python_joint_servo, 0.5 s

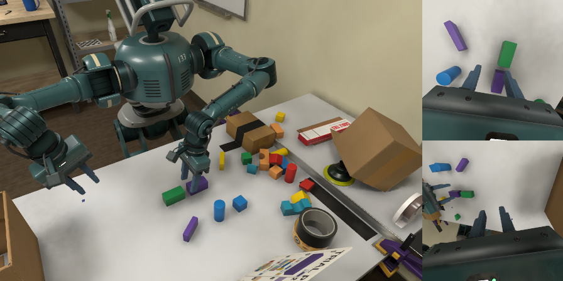R joints 109 66 -89 85 115 -105 15, 448 -362 238, -5 31 -95, 16 -94 -31, 29. L joints 99 4 -101 82 103 -70 -13, 444 -94 90, 0 -20 -98, -100 -2 1, 50. Torso joints 257. Base. Camera 999 -353 744, -67 41 -63, 52 85 0
right.servo_j([1.895, 1.156, -1.553, 1.485, 2.003, -1.825, 0.269])
right.gripper.move(0.029)
left.servo_j([1.727, 0.070, -1.761, 1.438, 1.802, -1.225, -0.225])
left.gripper.move(0.050)
torso.move(0.257)
base.move(0.000, 0.000, 0.000)

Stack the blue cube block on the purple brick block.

right.servo_j([1.890, 1.158, -1.555, 1.489, 2.001, -1.818, 0.267])
left.servo_j([1.759, 0.147, -1.807, 1.190, 1.842, -1.422, -0.510])
torso.move(0.260)
